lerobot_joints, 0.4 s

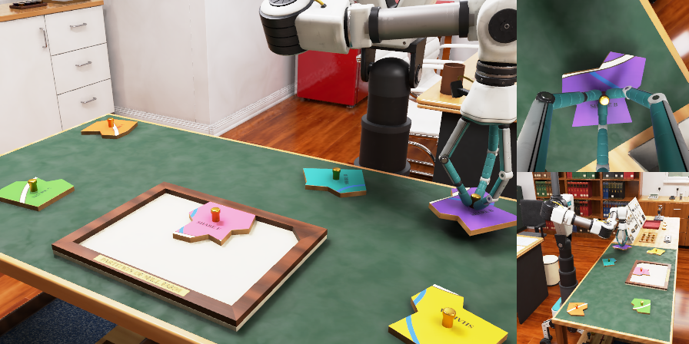R joints 68 -12 -87 89 68 -97 -11, 406 277 48, 0 0 -100, -35 94 0, 7, tips 0 -8 197, 9 6 198, -9 5 198. Torso joints 415. Base. Camera 1287 372 471, -79 -45 -41, -50 87 0
{"j1.pos": 68.3, "j2.pos": -12.3, "j3.pos": -86.6, "j4.pos": 89.1, "j5.pos": 67.7, "j6.pos": -97.5, "j7.pos": -11.1, "grip.pos": 4, "thumb_x.pos": 0.0, "thumb_y.pos": -8.2, "thumb_z.pos": 197.2, "index_x.pos": 9.1, "index_y.pos": 6.3, "index_z.pos": 198.4, "middle_x.pos": -8.6, "middle_y.pos": 4.6, "middle_z.pos": 198.2, "t1.pos": 415.3, "forward.pos": 0.0, "left.pos": 0.0, "turn_left.pos": 0.0}

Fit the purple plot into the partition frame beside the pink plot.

{"j1.pos": 73.8, "j2.pos": -1.0, "j3.pos": -83.1, "j4.pos": 93.1, "j5.pos": 73.2, "j6.pos": -97.7, "j7.pos": -4.8, "grip.pos": 29, "thumb_x.pos": 0.0, "thumb_y.pos": 22.4, "thumb_z.pos": 182.6, "index_x.pos": -32.9, "index_y.pos": -19.3, "index_z.pos": 172.4, "middle_x.pos": 32.6, "middle_y.pos": -18.8, "middle_z.pos": 172.6, "t1.pos": 415.3, "forward.pos": 0.0, "left.pos": 0.0, "turn_left.pos": 0.0}
